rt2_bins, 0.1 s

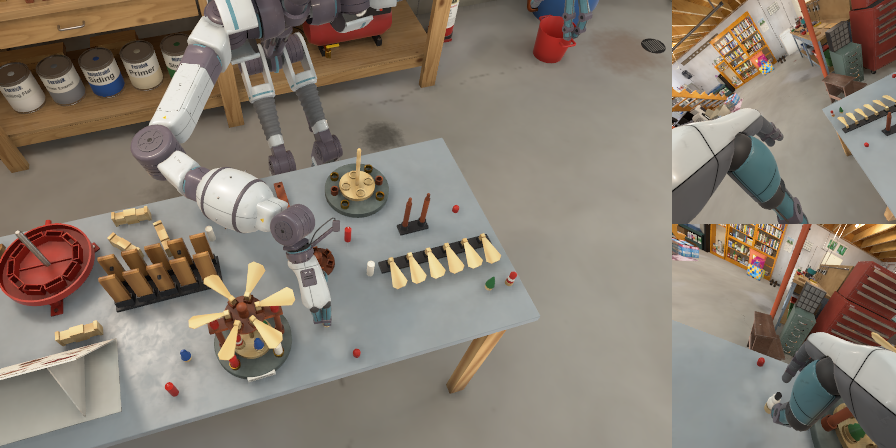R 968 -278 84, 11 12 -99, 96 -27 7, 23, tips 21 28 153, 23 89 155, 8 54 93. L 642 510 494, 0 0 -100, -100 0 0, 119, tips 21 14 152, 30 -130 154, 6 -130 154. Base. Camera 1475 -479 1299, -50 23 -83, 42 91 0

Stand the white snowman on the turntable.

0 128 128 128 128 128 128 205 128 128 128 128 128 128 128 128 128 128 128 128 128 128 128 0 128 128 128 128 128 128 128 128 128 128 128 128
